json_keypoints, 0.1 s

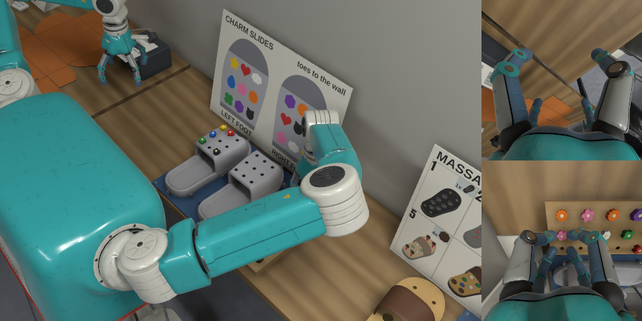R 505 -200 52, -1 0 -100, -74 67 0, 26, tips 0 -19 123, 20 0 123, 0 20 123, -19 0 123. L 346 350 156, -1 0 -100, 6 -100 0, 109, tips 0 61 123, 61 0 123, 0 -61 123, -61 0 123. Base. Camera -151 -773 1075, 42 54 -73, 78 -62 -1
{"right": {"points": [506.2, -199.8, 172.3, 522.1, -215.4, 52.2, 488.2, -184.8, 52.4], "thumb": [0.0, -19.3, 122.8], "index": [19.6, 0.0, 122.9], "middle": [0.0, 19.7, 123.0], "ring": [-19.5, 0.0, 123.0]}, "left": {"points": [346.6, 350.1, 276.3, 349.5, 286.2, 156.2, 342.2, 414.5, 156.4], "thumb": [0.0, 61.0, 123.1], "index": [61.0, 0.0, 123.0], "middle": [0.0, -60.9, 123.1], "ring": [-61.1, 0.0, 123.0]}, "base": [0.0, 0.0, 0.000]}

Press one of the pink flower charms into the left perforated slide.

{"right": {"points": [506.2, -199.8, 155.0, 522.4, -215.7, 34.9, 488.3, -184.9, 35.1], "thumb": [0.0, -18.8, 122.8], "index": [19.1, 0.0, 122.9], "middle": [0.0, 19.8, 122.9], "ring": [-19.1, 0.0, 122.7]}, "left": {"points": [346.4, 350.2, 276.4, 349.3, 286.4, 156.3, 342.1, 414.5, 156.6], "thumb": [0.0, 60.8, 123.1], "index": [61.1, 0.0, 122.9], "middle": [0.0, -60.8, 123.1], "ring": [-61.1, 0.0, 122.9]}}
